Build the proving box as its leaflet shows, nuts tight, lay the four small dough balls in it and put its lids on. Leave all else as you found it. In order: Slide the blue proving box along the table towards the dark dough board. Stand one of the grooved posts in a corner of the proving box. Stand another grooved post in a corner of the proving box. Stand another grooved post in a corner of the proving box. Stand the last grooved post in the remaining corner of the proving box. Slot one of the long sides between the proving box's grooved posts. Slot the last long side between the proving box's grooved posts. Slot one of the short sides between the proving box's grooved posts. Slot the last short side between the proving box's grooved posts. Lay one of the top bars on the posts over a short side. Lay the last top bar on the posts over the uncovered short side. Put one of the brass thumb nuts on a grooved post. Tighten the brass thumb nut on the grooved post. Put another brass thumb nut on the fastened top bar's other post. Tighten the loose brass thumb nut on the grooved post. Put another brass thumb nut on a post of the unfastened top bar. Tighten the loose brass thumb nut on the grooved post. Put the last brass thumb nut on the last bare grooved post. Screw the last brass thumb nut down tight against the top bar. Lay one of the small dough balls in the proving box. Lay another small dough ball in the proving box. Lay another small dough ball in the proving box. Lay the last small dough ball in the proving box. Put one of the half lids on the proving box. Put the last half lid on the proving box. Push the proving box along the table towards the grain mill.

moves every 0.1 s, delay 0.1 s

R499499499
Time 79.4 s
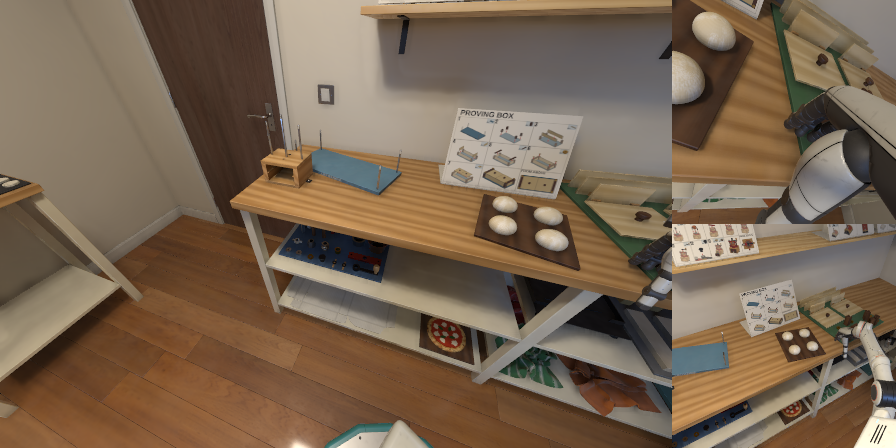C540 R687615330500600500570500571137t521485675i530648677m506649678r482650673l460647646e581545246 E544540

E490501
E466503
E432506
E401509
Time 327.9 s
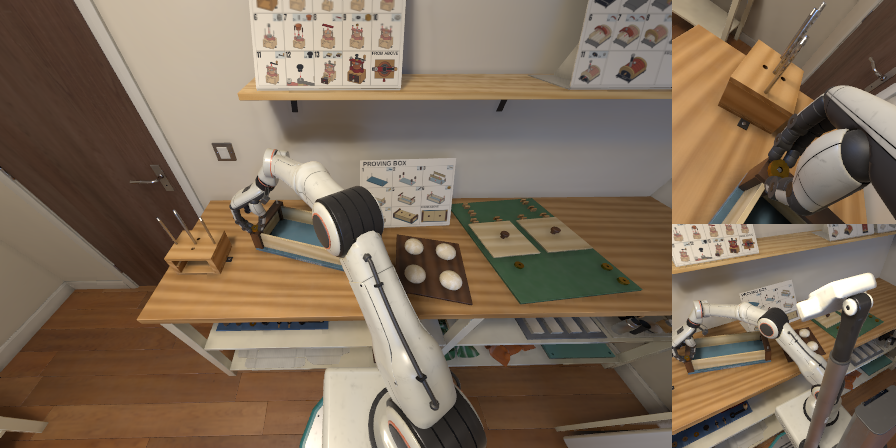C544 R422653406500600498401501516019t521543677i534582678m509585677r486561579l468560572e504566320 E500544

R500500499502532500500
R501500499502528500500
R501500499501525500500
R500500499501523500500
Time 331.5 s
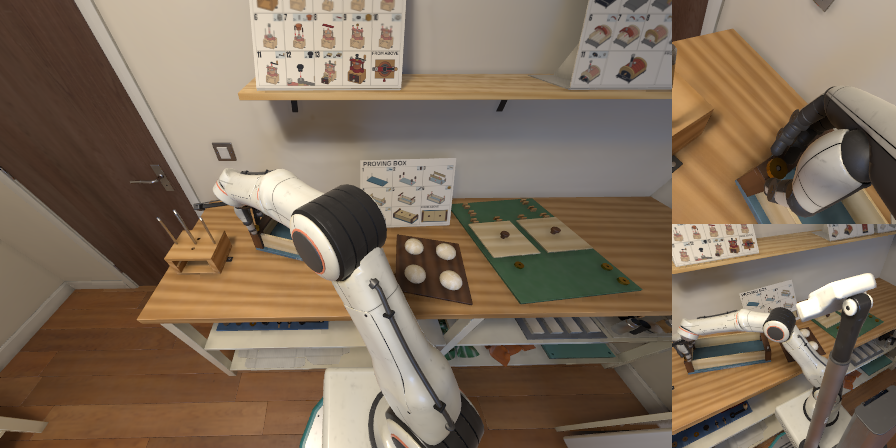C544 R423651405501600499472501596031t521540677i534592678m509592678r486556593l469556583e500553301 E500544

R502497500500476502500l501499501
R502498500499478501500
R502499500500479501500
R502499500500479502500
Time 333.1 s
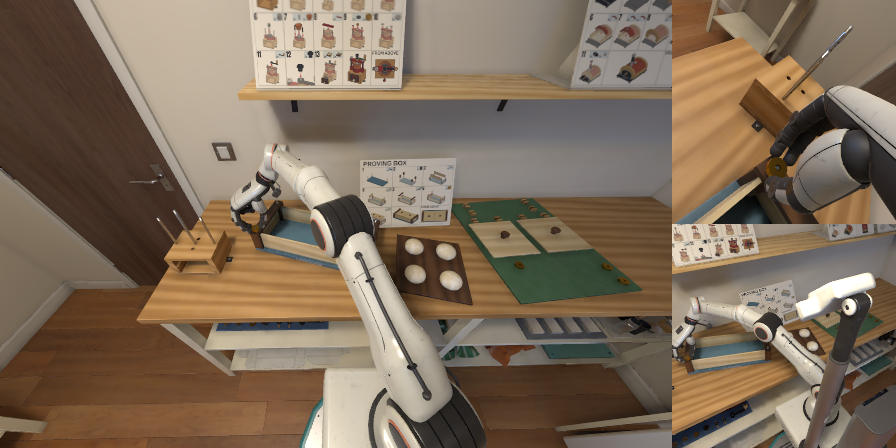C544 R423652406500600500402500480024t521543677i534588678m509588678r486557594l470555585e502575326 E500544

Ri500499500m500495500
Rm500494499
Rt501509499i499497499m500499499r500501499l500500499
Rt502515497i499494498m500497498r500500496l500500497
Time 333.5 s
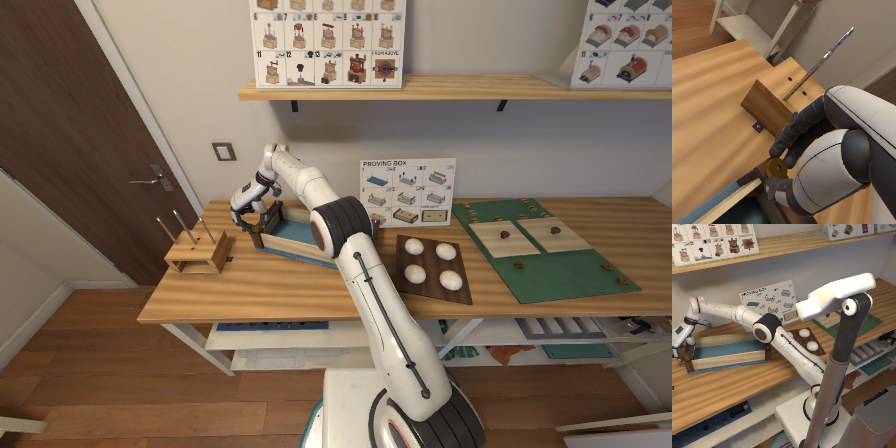C544 R423652406500600500402500479023t521542677i534587678m509584678r486557594l470555585e502576326 E500544

Rr500500496l501500496
R501499498500503500500t501514496i499493498m500495497r500500496l501501496
R501499498500515500500r500500496l501501496
R501499498500527500500r500500496l501501496
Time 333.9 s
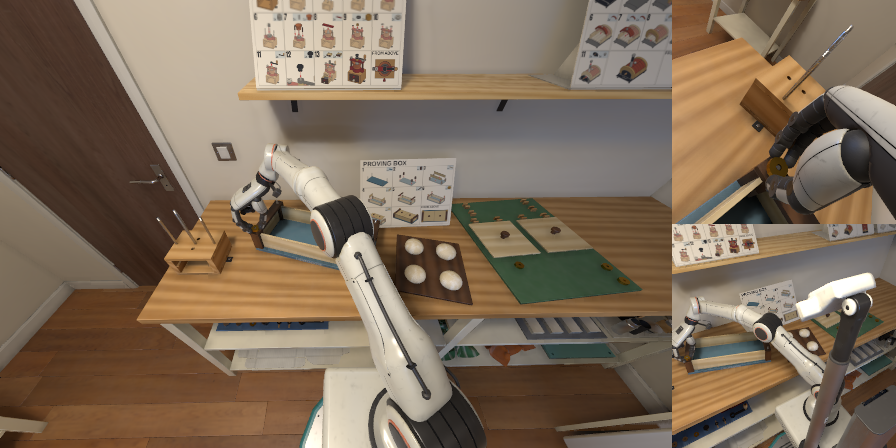C544 R423653406500600500401500483020t520545677i534587678m509585678r486557589l470556580e502576326 E500544

R501498498501533500500t503516496i498492498m499493498r500501496
R500498498501536500500t504518495i498491497m499492497r499501496l500501497
R500498498501535500500t504519495r499501496l500501497
R501498498502531500500r499501496l500501497
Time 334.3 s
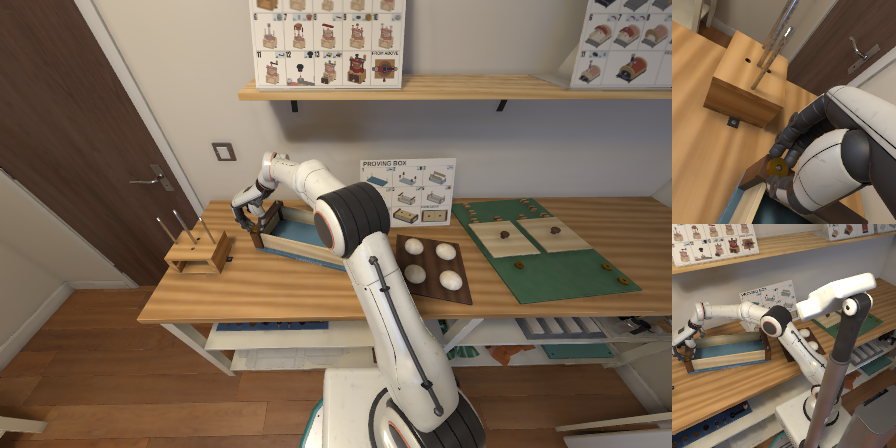C544 R423653406500600498406501533020t520545677i534586678m508585677r486557584l470557576e505561316 E500544

R501499498502527500500l500501498
R500499498502525500500r500502498l500501498
R500498498501523500500
R500498498501522499500
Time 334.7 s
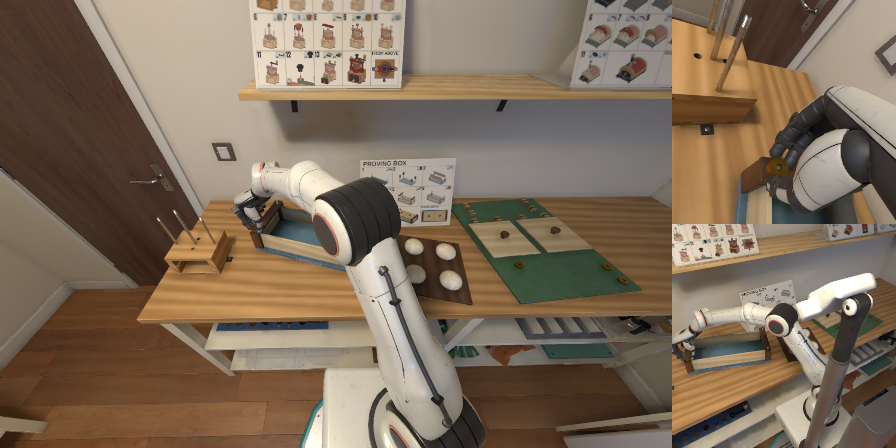C544 R423653406500600499426500568019t520545677i534586678m508585677r486559580l469559573e506554307 E500544

R500499499501521499500r499502499
R500498499501521499500
R500498498501521499500
R500498498501523499500
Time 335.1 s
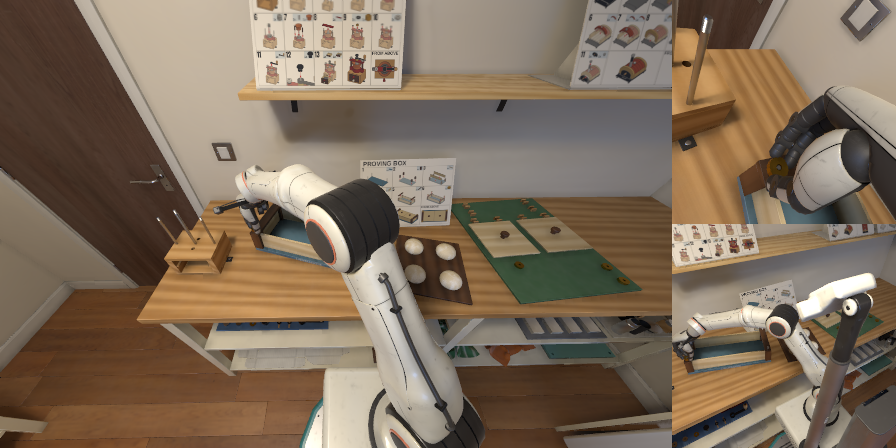C544 R423653406499600498451501587019t520545677i534587678m508585677r485561580l469559572e504552303 E500544

R500498499501526499500
R500498499501530499500
R499498499501534499500
R499498499501538499500
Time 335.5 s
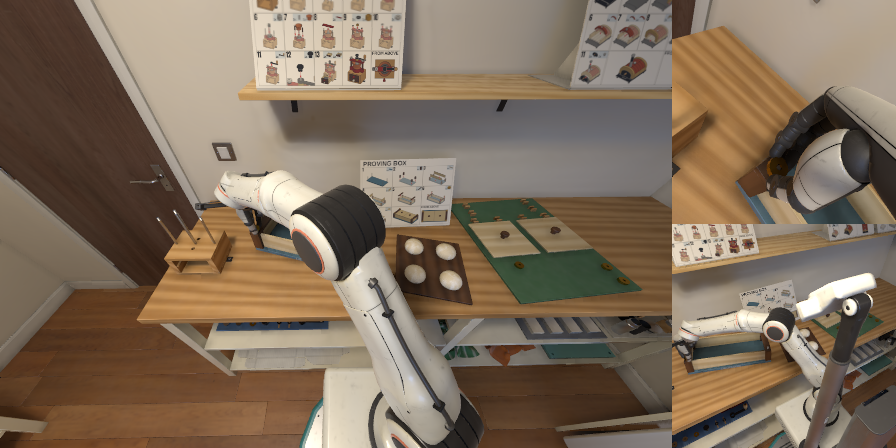C544 R423653406499600499491501600019t520545677i534587678m508585677r485561580l469559572e500554301 E500544

R500498500501540498500
R499498500501540498500
R499497500501538499500
R500497500500534499500
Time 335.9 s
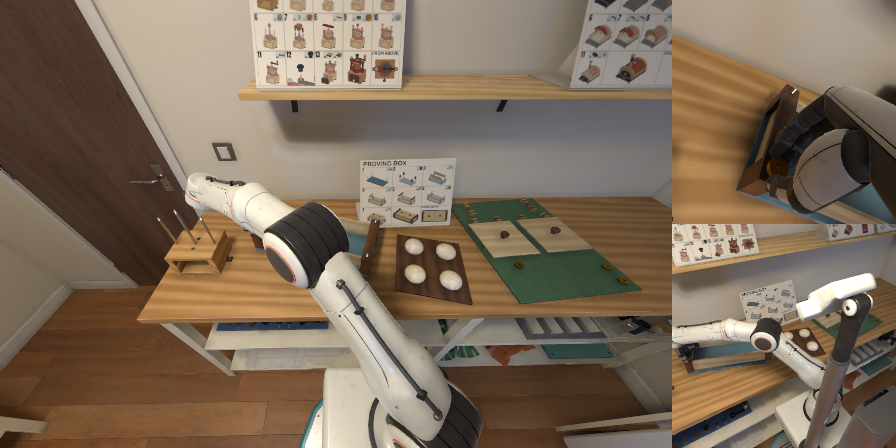C544 R423653406499600500547501588019t520545677i534587678m508585678r485561580l469559572e489563304 E500544

R500497500500529499500
R500497500500525499500t503515496i499492498m500494498
R500497500500518499500t501506499i500497499m500498499
R501497500500510500500t500499500i500501500m500500499
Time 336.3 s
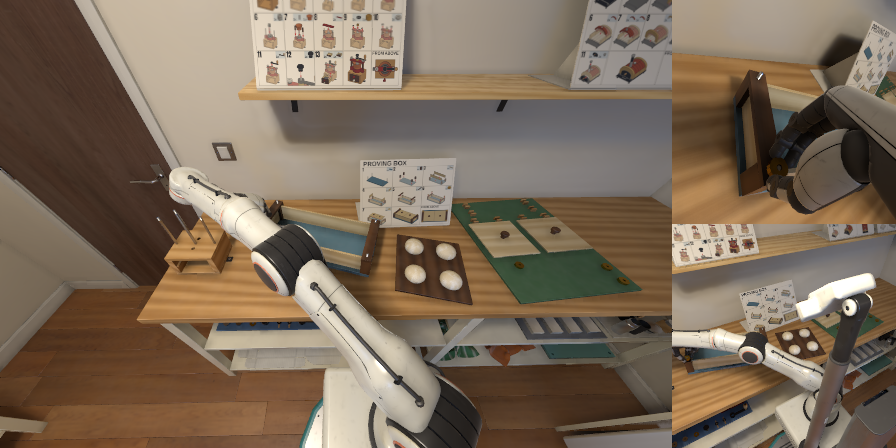C544 R423653405500600500579500561020t519545677i534587678m508585678r485561580l469559572e479581311 E500544

R501497500500505500500t501499500m500501500
R501495500500501500500t501498500i500502500m500501500
R501495499500492500500t501498500i500503500m500502500
R501494499500484500500t501497500i500504500m500503500
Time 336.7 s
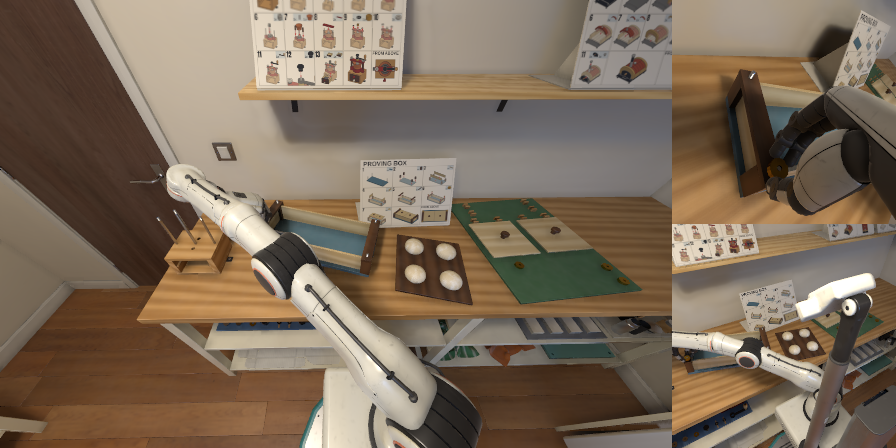C544 R423652406500600500582500558025t519542677i534589678m508588678r485561580l469559572e476588313 E500544

R501494498500480500500m500503500
R501496498500474500500t501499500m500503500r500497504l500499502
R501497498500468500500r501497509l500497508
R502497498500465501500t501501500r501497509l500498505
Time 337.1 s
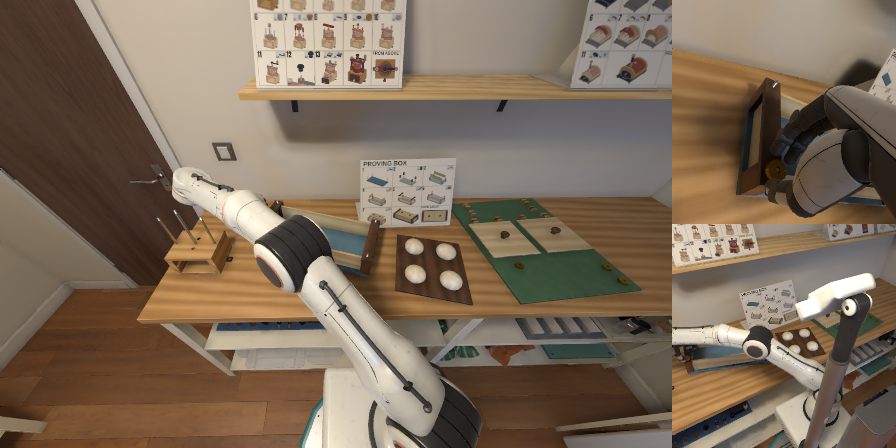C544 R423651406501600499557500582031t520540677i534592678m508591678r486559582l469558574e483573308 E500544

R502498498501462502500r501499503l501497505
R502498498501459502500m501500500r500500503l502498504
R502498498500461502500r499501505
R502498498500463502500
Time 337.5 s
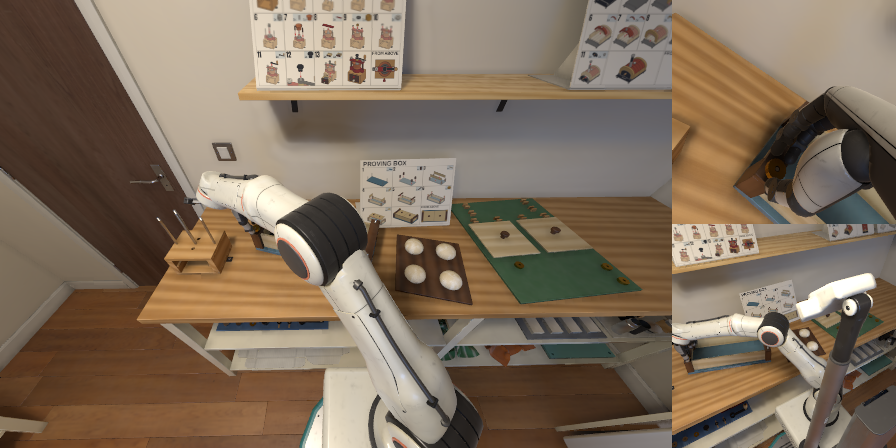C544 R423651405501600499503501600030t521541677i534592678m509592678r487557589l470554581e494557302 E500544

R502498499500467502500r500500503l500501502
R502497500500472502500
R502497500500475502500l500501502
R502498500500477502500
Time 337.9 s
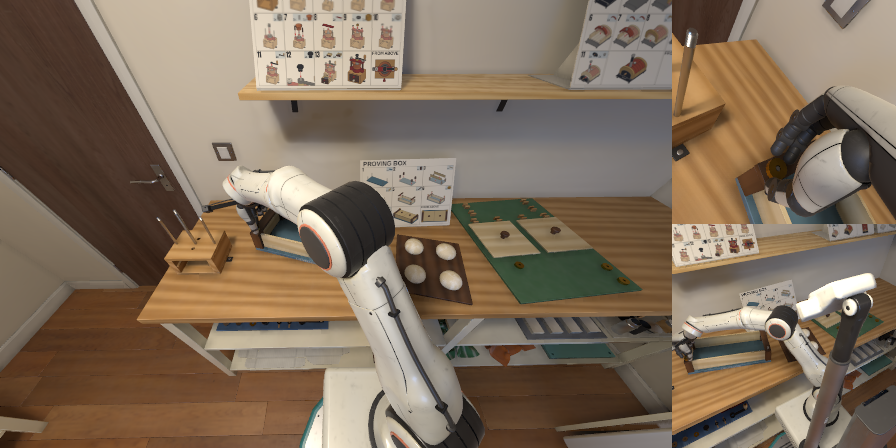C544 R423651405501600499457501591030t521541677i534592678m509592678r486557594l470555584e502552301 E500544

R502498500500479501500
R502499500500480501500
R502499499500479502500
R502499499499477502500
